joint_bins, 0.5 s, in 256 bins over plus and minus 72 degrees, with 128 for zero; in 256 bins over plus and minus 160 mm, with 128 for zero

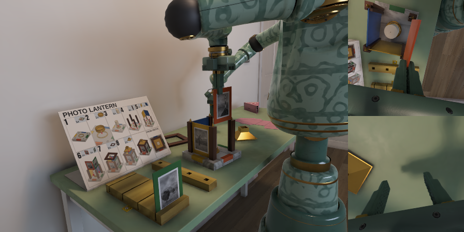R joints 77 56 -113 98 91 -64 -10, 400 -326 86, 1 1 -100, 97 -23 0, 62. L joints 85 27 -90 126 118 -111 17, 312 68 281, 0 -1 -100, -89 45 0, 2. Torso joints 449. Base. Camera 128 904 394, 39 -89 -23, -92 -39 -5

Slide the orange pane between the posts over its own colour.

128 128 128 128 128 128 128 145 125 128 127 127 124 129 127 0 128 128 128 128
